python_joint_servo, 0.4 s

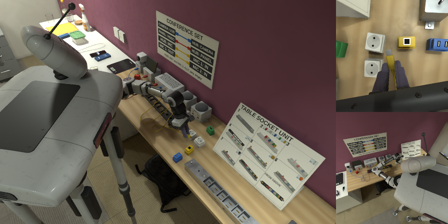R joints 8 83 78 120 -86 -85 -10, 376 -453 73, -15 -31 -94, -90 44 0, 14. Torso joints 554. Base. Camera -460 -492 1007, 72 12 -68, 16 -99 0
arm.servo_j([0.140, 1.440, 1.358, 2.087, -1.494, -1.480, -0.179])
arm.gripper.move(0.014)
torso.move(0.554)
base.move(0.000, 0.000, 0.000)

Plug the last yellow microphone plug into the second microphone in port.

arm.servo_j([0.043, 1.483, 1.333, 2.156, -1.433, -1.530, -0.582])
arm.gripper.move(0.000)
